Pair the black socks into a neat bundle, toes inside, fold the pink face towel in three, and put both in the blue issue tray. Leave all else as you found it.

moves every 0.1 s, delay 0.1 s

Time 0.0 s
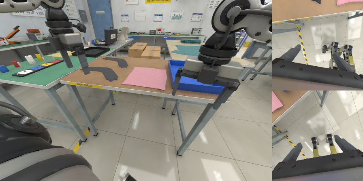C536 R550554307500600500585500447110e598515256 L443542340500600500585500447110e397500285 E532536

hold
R500498500 L500498500
R500493500e500494500 L500493500e500494500
R500487500e500486500 L500487500e500486500
R500481500e500480500 L500481500e500480500
R500477500e500478500 L500477500e500478500
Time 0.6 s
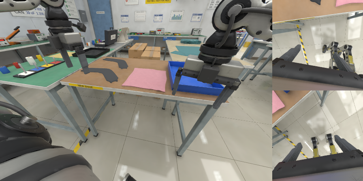C536 R550554307500600500585500447110e598516256 L443542340500600500585500447110e398501285 E532536

R500473500e499476500 L500473500e501476500
R500474500e499476500 L500474500e501477500
R500477500e499478500 L500477500e500478500
R500479500e500479500 L500479500e500479500
R500481500e500480500 L500481500e500480500
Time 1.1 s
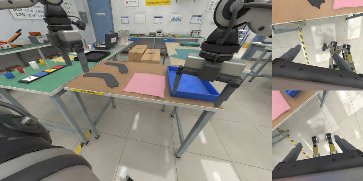C536 R550552307500600500585500447110e598515256 L443540340500600500585500447110e398500285 E532536

R500481500e500480500 L500481500e500480500
R500480500e500480500 L500480500e500480500
R500479500e500480500 L500480500e500480500
R500480500e500480500 L500480500e500480500
R500481500e500480500 L500481500e499480500
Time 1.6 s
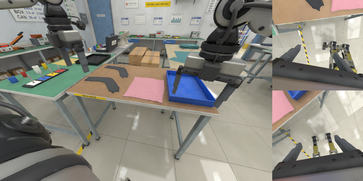C536 R550552307500600500585500447110e598515256 L443540340500600500585500447110e398500285 E532536

R500480500e500479500 L500480500e500479500
R500480500e500480500 L500480500e500480500
R500481500e500481500 L500481500e500481500
R500486500e501483500 L500486500e499483500
R500492500e502488500 L500492500e498487500
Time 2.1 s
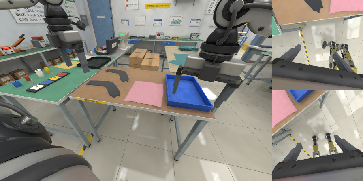C536 R550553307500600500585500447110e598515256 L443541340500600500585500447110e398500285 E532536

hold
hold
hold
hold
hold
E493504
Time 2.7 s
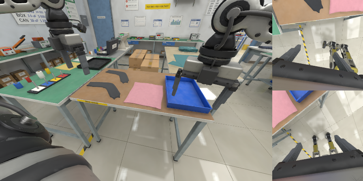C536 R550555307500600500585500447110e598515256 L443543340500600500585500447110e397500285 E532536

E470517
E438536
E408554
E395562
E403557
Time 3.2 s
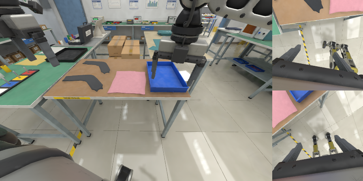C545 R528551318500600500595500470110e588512280 L416539322500600500596500470110e387497257 E517545

E431540
hold
hold
hold
hold
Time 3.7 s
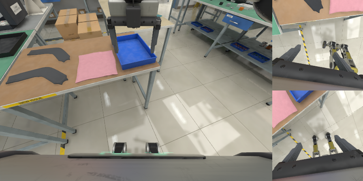C555 R502548323500600500600500499110e570508305 L393536294500600500600500500110e384493224 E500555

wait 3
B500500503
B500500510
B500500520
B500500531
R499500500 L499500499 B500500540
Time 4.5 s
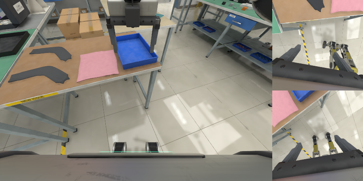C555 R501548323500600500600500500110e570508305 L393536294500600500600500500110e384493224 E500555

B500500548
B500500556
B500500563
R499499500 B500500569
L500500499 B500500574
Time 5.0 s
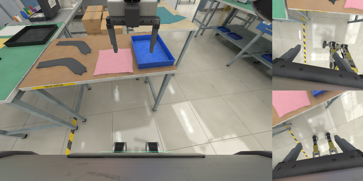C555 R501548323500600500600500500110e569508305 L393536294500600500600500500110e384493223 E500555

B500500579
B500500581
B500500582
B500500583
B500500582
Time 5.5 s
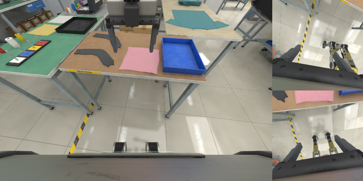C555 R501548323500600500600500500110e567508307 L393536294500600500600500500110e384494220 E500555

B500500580
B500500576
B500500572
B500500567
B500500560
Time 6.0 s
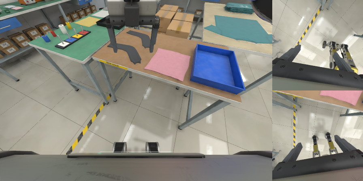C555 R501548323500600500600500500110e569508305 L393536294500600500600500500110e384494223 E500555

B500500552
R501500500 B500500544
B500500536
L500500501 B500500526
B500500516
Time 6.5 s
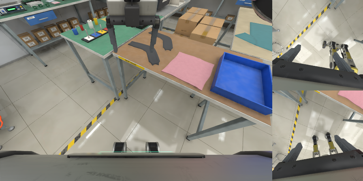C555 R501548323500600500600500500110e569508305 L393536294500600500600500500110e384494223 E500555

R501501500 L501500502 B501500507
B505500501
B514500499
R500500501 L500500501 B526500500
B537500501
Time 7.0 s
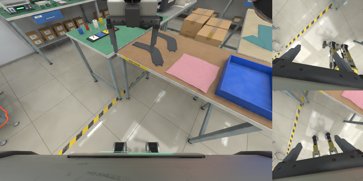C555 R501548323500600500600500500110e570508305 L393536294500600500600500500110e384493224 E500555

B545500501
B553500501
L500500500 B559500501
B564500501
B567500501
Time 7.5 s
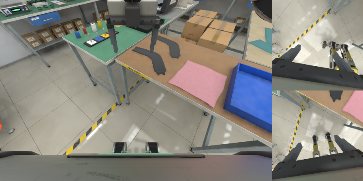C555 R501548323500600500600500500110e570508305 L393536294500600500600500500110e384493224 E500555

B569500501
B569500501
B567500500
B563500500
B557500501
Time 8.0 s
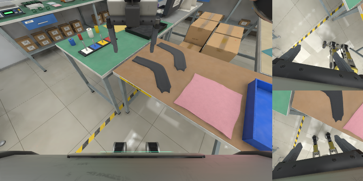C555 R501548323500600500600500500110e570508305 L393536294500600500600500500110e384493223 E500555

B550500501
B542500501
B533500500
B523500500
B512500500
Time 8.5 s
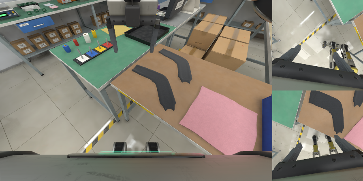C555 R501548323500600500600500500110e570508304 L393536294500600500600500500110e384493223 E500555

B504500497
B503500488
B506500476
R501501502 L501500502 B511500462
B515500450
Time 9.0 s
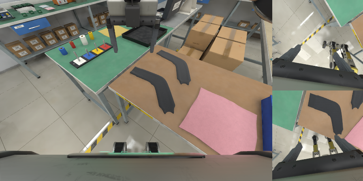C555 R501548323500600500600500500110e571508305 L393536294500600500600500500110e384493226 E500555

L501500501 B517499440
R501500500 B519499433
L501500501 B520498427
R501500500 B521498423
B522498422
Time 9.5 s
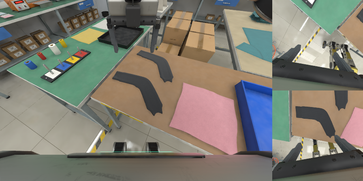C555 R502548323500600500600500499110e570508305 L394536295500600500600500500110e384493224 E500555

B521499424
B520499428
B518499433
B516499441
B514499451
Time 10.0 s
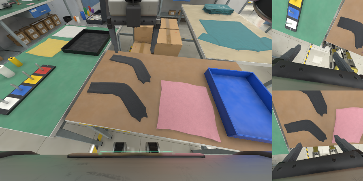C555 R502548323500600500600500500110e570508305 L394536295500600500600500500110e384493224 E500555

B511500463
L499500499 B507500475
B503500488
R498499499 L499500498
hold
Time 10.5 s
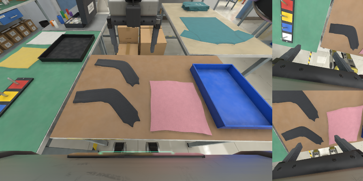C555 R502548323500600500600500500110e570508305 L393536294500600500600500500110e384493224 E500555

R499500500
hold
hold
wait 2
L499501500
L498503502501499499500
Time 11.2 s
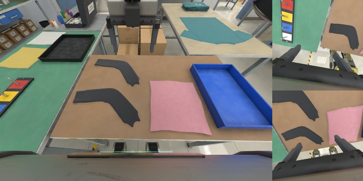C555 R501548323500600500600500500110e570508305 L393536294500600500600500500110e384493224 E500555

L495506505502497497500
L492510507504496495500e491517500
L489515510505495493500e488524501
L488519514505495491500e487528503
L489524518506494490500e487531506
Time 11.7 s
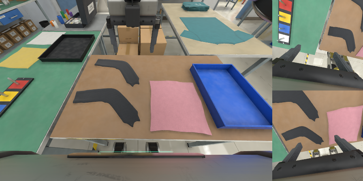C555 R501548323500600500600500500110e570508305 L390540297507600505600493505110e380500224 E500555

L491529523506494490500e487535508
L494533527505494490500e488538514
L499536532505494490500e489542521
L506539538505496490500e492541527
L514539543504498491500e496537534
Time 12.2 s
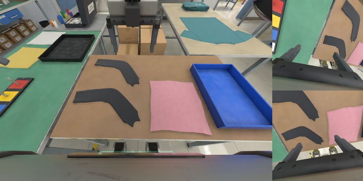C555 R501548323500600500600500500110e570508305 L386556310524596517595473514110e374519230 E500555

L521539547503500493500e500536539
L528536550503501495500e504531545
L535531552503503498500e509523548
L540525552503504501500e514517551
L544519551503505503500e518511550
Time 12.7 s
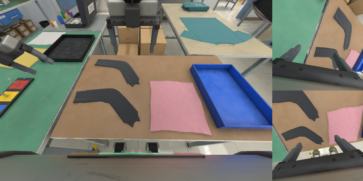C555 R501548323500600500600500499110e570508305 L399576335536591521592461512110e375537252 E500555

L545513549504506505500e521503548
L544507546505507508500e523495545
L541501542506507510500e525490543
L538496538507506510500e525489537
L533493534507506510500e524486531
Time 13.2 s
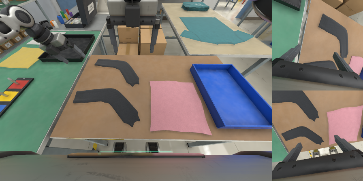C555 R501548323500600500600500500110e570508305 L422582360528593524596471498110e387538278 E500555

L528491529507506510500e523486527
L523490524506505510500e520485521
L519490520506503509500e518486516
L514491515505502507500e513490511
L509493510504502504500e509493508
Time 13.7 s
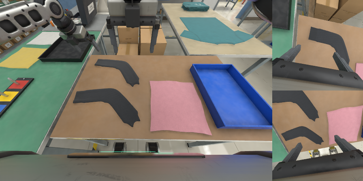C555 R501548323500600500600500500110e570508305 L436578375514593533599490487110e399530291 E500555

L504497505502501502500e504496503
L501499502e501498500
hold
hold
hold
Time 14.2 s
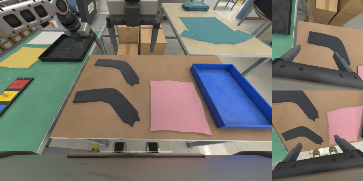C555 R501548323500600500600500500110e569508305 L439575378511593536599495485110e401528293 E500555

R500514504500508500492 L498507504500500500492
R500530509501516501478 L496514508501500500478
R501547514501524501500 L494523514502500499500
R501555517502530501486 L493528517503500499484
R500560518502533501500 L492532519503500499500
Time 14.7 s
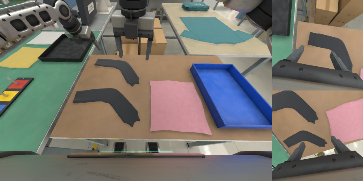C555 R501556325499600501599501484088e571513306 L438579380511592537599494485088e403530294 E500555

R500560518502533502486 L492533520503500499487
R500559518501532503500 L493532518503501499500
R501558519501532503490 L494529515503500500491
R501552518501529502500 L495524512503500500500
R500543516501524502496 L496520509502500500496
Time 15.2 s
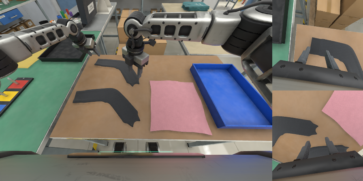C555 R502591336498600504569505427050e570529308 L433597390513590541599493484050e409540298 E500555

R500531514501518501500 L497516506
R501522511501513501500 L498511504501500500500
R500511505 L499505502
L499502501
hold
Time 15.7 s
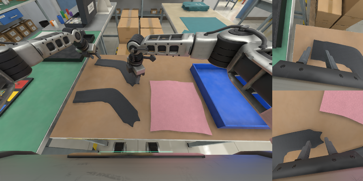C555 R502606342497600506544507410046e567537308 L432605394513589544598494484046e413544299 E500555

hold
R499508501500501500500 L500508501506500499500e491502494
R498517501 L500516502510500498500
R498520500500501500500 L500519501508500498500
R500516500 L500515501
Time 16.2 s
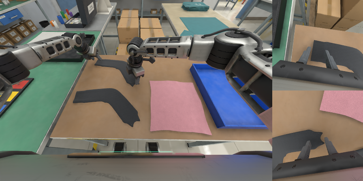C555 R501610343497600506543507410046e566539308 L432609394514586550598494483046e410546298 E500555

R501511500 L501510500
R500507499 L501507500
hold
hold
R499503501500500500495 L501502500500500500495
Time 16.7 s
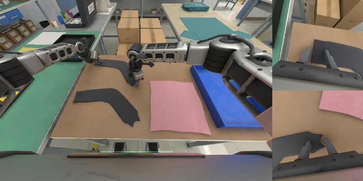C555 R501614343497600506543507410046e566542308 L432613395515584553598493483046e411549297 E500555

R498503503500500500487 L503502500500500500487
R497503505 L504502500
R497503506501500501491 L505502500499501500492
R497503506 L506502500
R498503506501500500491 L505502500500500500492
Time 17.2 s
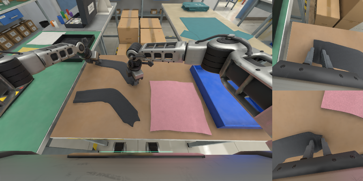C555 R501615344497600506543506410026e564542308 L434613394515584553598494483025e411549297 E500555

R498503506 L504502500
R498503504500500500492 L503502499500500500491
R498503504500500500492 L504502499499500500491
R499503503500500500495 L503503499499500500495
hold
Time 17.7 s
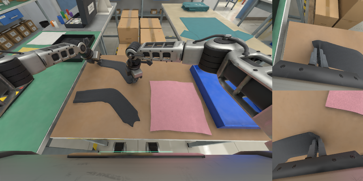C555 R500615346497600507543507410008e562542308 L436613394515584553598493483007e411549298 E500555

R500503501 L501503500
hold
hold
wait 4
R501490497 L500491495499500500500
R501476493499499500500 L499478490498499500500
